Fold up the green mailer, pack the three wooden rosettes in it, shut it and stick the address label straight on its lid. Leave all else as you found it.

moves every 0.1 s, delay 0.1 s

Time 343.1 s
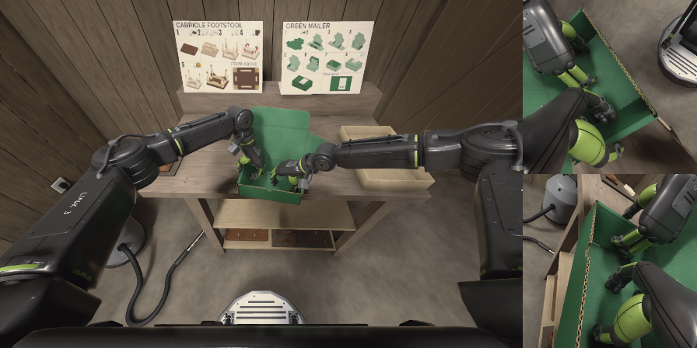C548 R520632351501600501415501553056t516512625i524583625m506582625r490540566l479539560e595546303 L484624360455589507412455514033t515476624i524430625m505427625r490459565l478461559e431563313 E500549

Rt498501500 L498503500t500493499i500503500m501504499
Rm500501500 L498501500r500500499l500500499
Ri499500501 L498501499i499505499m500506499r500500498
Lt500494499i499506499m500505499l501500498
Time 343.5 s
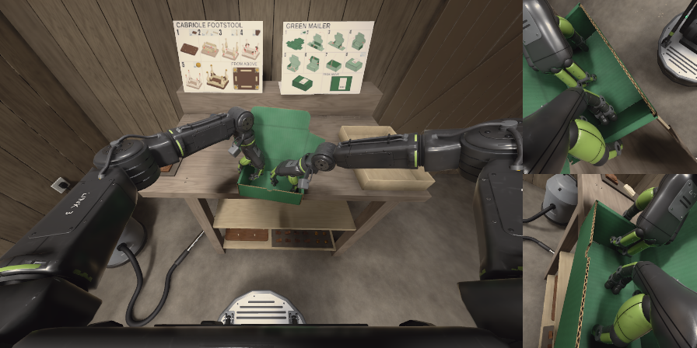C548 R520632351501600501415501553056t515511625i524582625m506582625r490540566l479539560e595546303 L484625360455589507412455514027t515472624i524431625m506429625r490460565l478461558e430564312 E500549

L498500500t501493498r500500498
L497501500t501492498i500505499m500504499l500500498
L497501500t501491498i500506499m500505499
L497501500t501491498m500506499r500499499
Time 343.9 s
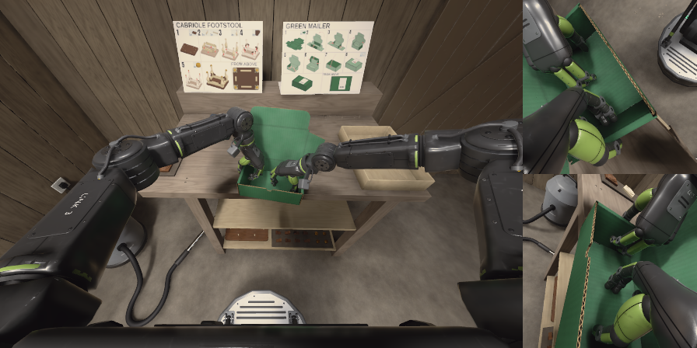C548 R520632351500600501415500553056t515511624i524582626m506583625r490540566l479539560e595546303 L483625360456589507412455514025t515471623i524433625m506430625r490460563l478461556e430564313 E500549

L496502500t502489497i499507498m500507498
hold
Ri500501499 Lt502488497i499508498m499508498r500500499l501499499
Lt502487497i499509498
Lt502486496m499509497
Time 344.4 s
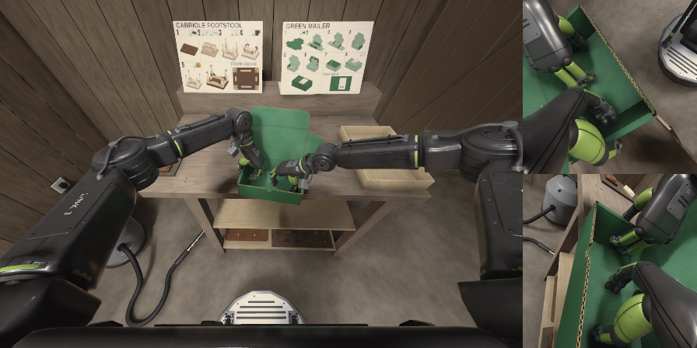C548 R520632351501600501415500553056t515512624i524583625m506583625r490540566l479539560e595546303 L483625360456590507411456514024t515471623i524433625m506430625r490459562l479460556e430564312 E500549

Lt502485495i499510497r500500499
Ri500499500 Lt502484495m500510497
Lt502483495i499511497m500511497l500500499
hold
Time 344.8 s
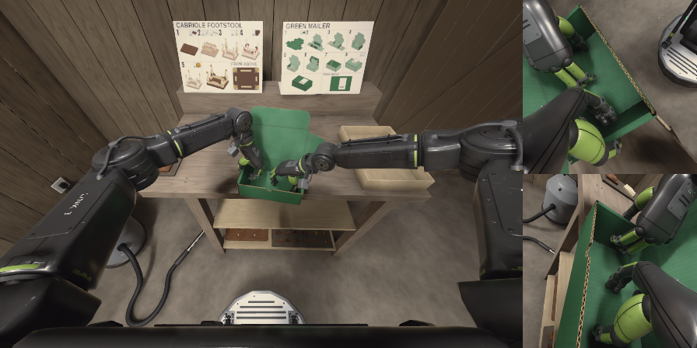C548 R520632351501600500415501553056t515511624i524583625m506582625r490540566l479539560e595546303 L483625360456590507411456514023t515470623i523433625m506430625r490459561l479460555e430564312 E500549

Lt503481494i499512497m499511496r499499499
Ri500499501m500500501
Lt503479493i498512496m499512496
hold
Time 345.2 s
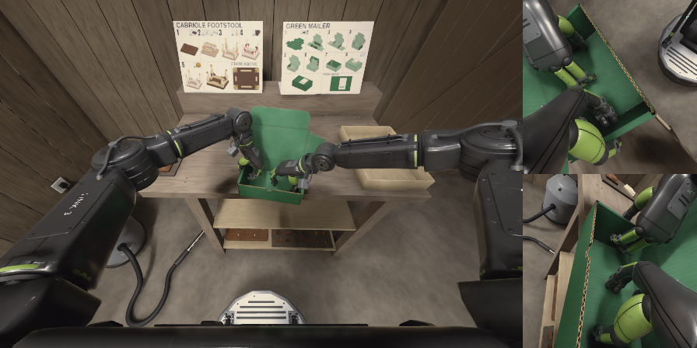C548 R520632351501600501415501553056t515511624i524582625m506582625r490540566l479539560e595546303 L483625360456590507412456514019t516468623i524435625m506433624r490458560l479460554e430564312 E500549

Lt503478492i498513496m500511496r500500499l500500499
Rt498502500
Lt503478491i499512496m500511496
Lt503478491i499511496r500499499
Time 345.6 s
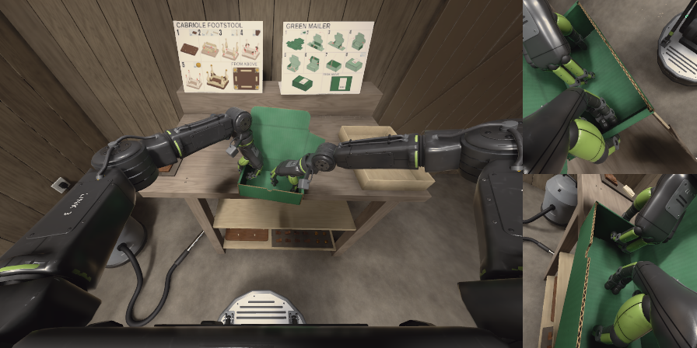C548 R520632351501600501415500553056t515510624i524581626m506581626r490540566l479539560e595546303 L482625360456589507412455514008t516463622i523441623m506439622r490459559l478460554e430564312 E500549

Rt498503500i500501500m500502500 Lt503477490m500509497
L501501499t503475490i498512496m500510497l501499499
L501503499t503474489i498513496m499511496r500500499
L501505499t503473488
L501507499t503471486i498513495m499511495r500500499
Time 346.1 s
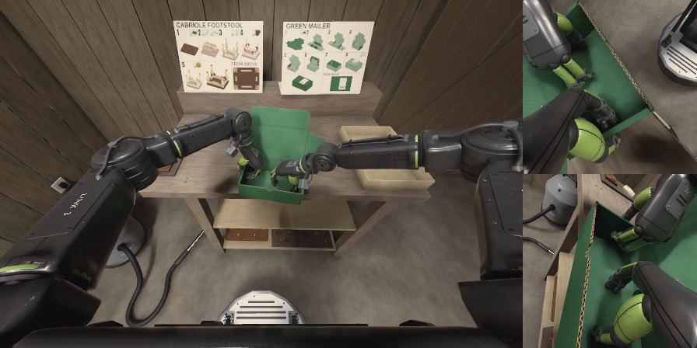C548 R520632351501600501415500553056t515511624i523582626m506582625r490540566l479539560e595546303 L482625360456590507411456514008t516464622i523442624m506440622r490458558l479459553e430564312 E500549

Rt499503500 L500509499
L500510499t504469485m500512495l500500499
Ri501501500 L500511499t505468484i498513494
Lt505466482i498513494r500499499
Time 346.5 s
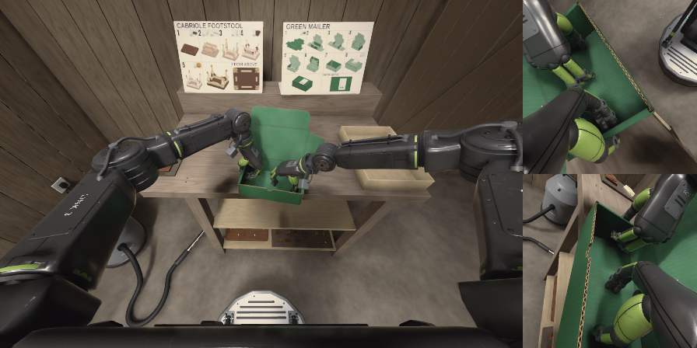C548 R520632351501600501415500553057t515511624i523582626m506583625r490540566l479539560e595546304 L483626361457590507411456514007t515464622i523443623m506441622r490458557l479459552e430565313 E500549

hold
Lt505464481i498514494m499512495
hold
Ri501500499
hold
Rm499500500 L499508499499501500500
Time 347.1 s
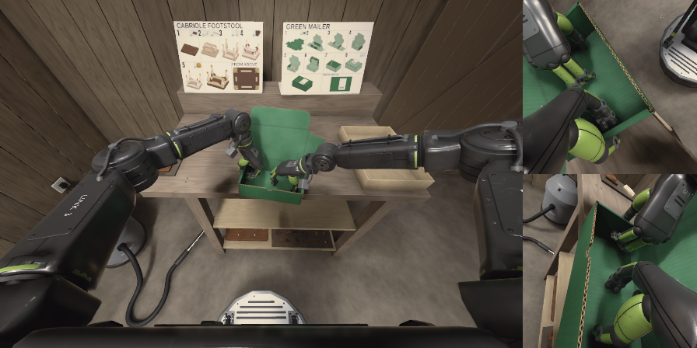C548 R520633351501600501415500553057t515511624i524582625m506583625r490540566l479539560e595546304 L483626361458590507411457514007t516464622i522444623m506442621r490457557l478459551e429565313 E500549

Ri499500501 L498505499498501493500
Rm500499500 L497501499498500488500
L497499500498500486500
L498498500497500485500
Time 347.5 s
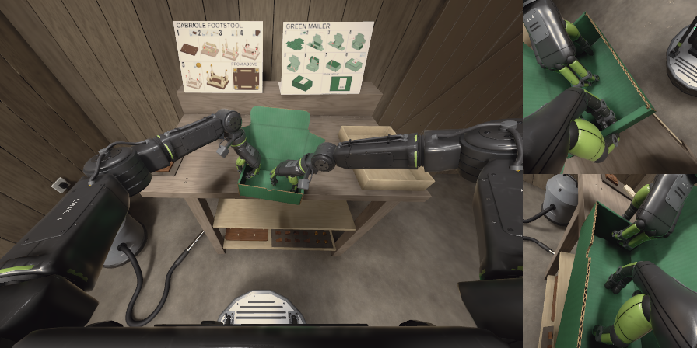C548 R520632351501600501415500553057t515511624i524582625m506582625r490540566l479539560e595546303 L482625360474596505405473515005t515461622i522442623m506441622r490457557l478459551e423568310 E500549

L498498499497500485500i498516493m499513493r500500499
L499499499498500484500
Rt500504501 L499499500498500484500t505469483i498518492m499514493
L499500500498500487500
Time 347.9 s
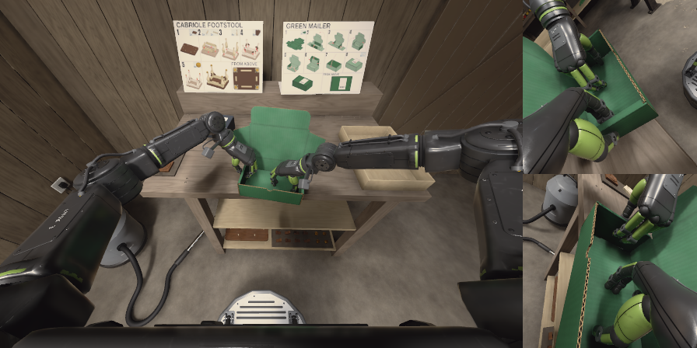C548 R520632351501600501415500553057t514510624i524582625m506582625r490540566l479539560e596546303 L482625360497600501401497516004t515460621i521442624m507441623r490457556l478459551e417574307 E500549

L501503500499500493500
Rt500504500 L502507499
L502509499t505471484m498515491
Rt501504500 L502511499
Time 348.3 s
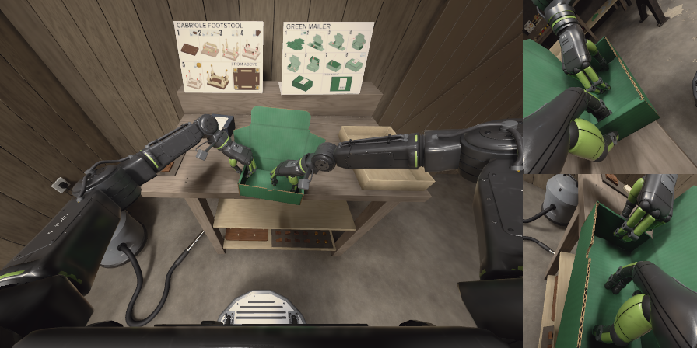C548 R520632351501600501415501553056t514511625i524582626m506582625r490540566l479539560e595546304 L482626361504600500401504515003t515459621i521441624m507441623r490457556l478459551e417576306 E500549

Ri500501500
R502509499 Lt506469483i500517493m500513494
L502510500
Rt502503499
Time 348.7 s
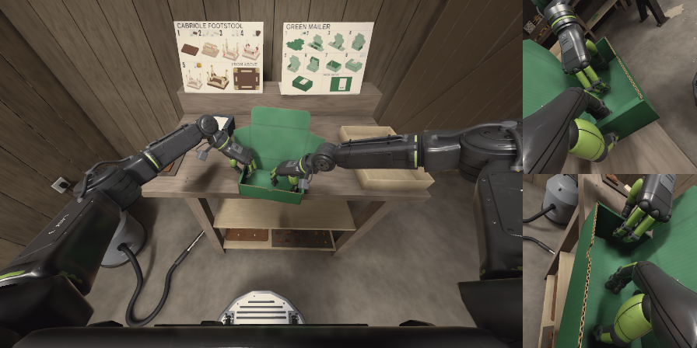C548 R520632351501600501415501553056t514511625i524582625m506582625r490540566l479539560e595546304 L482626361504600500401504515003t515459621i523442624m506441623r490457556l478459551e417576306 E500549

hold
hold
L502513499
L502515499t503476488i498512495m499510495
